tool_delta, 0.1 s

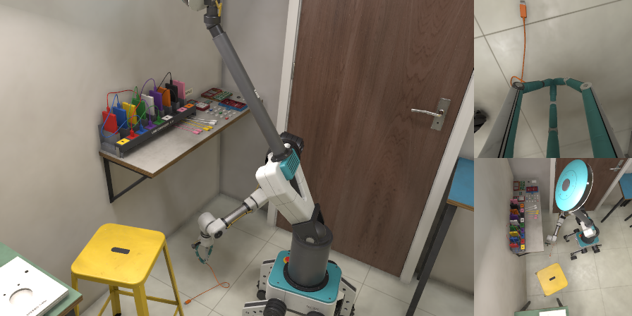R -114 1612 1570, -7 100 6, -25 -7 96, 0, tips 0 -4 201, 5 3 201, -7 4 202. Base. Camera 1737, 2 52 85, 100 -4 0

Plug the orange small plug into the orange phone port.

R486466445500502475500t500511496i488494495m513493495 B500500500
